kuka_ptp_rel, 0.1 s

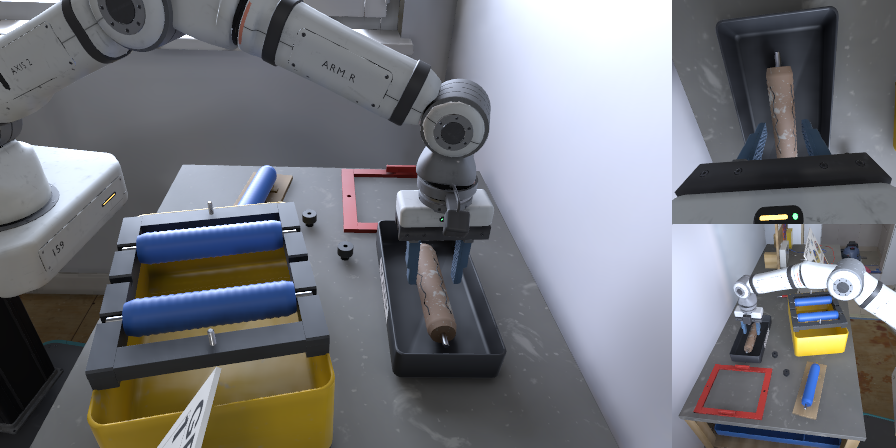R joints 7 57 54 1 67 73, 778 -79 54, 4 1 -100, -98 -17 -4, 50. Torso joints 452. Camera 713 -589 482, -11 81 -58, 99 16 3

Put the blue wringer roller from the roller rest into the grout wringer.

PTP_REL {A1 -0.25, A2 -2.63, A3 2.51, A4 0.18, A5 0.14, A6 -4.54}
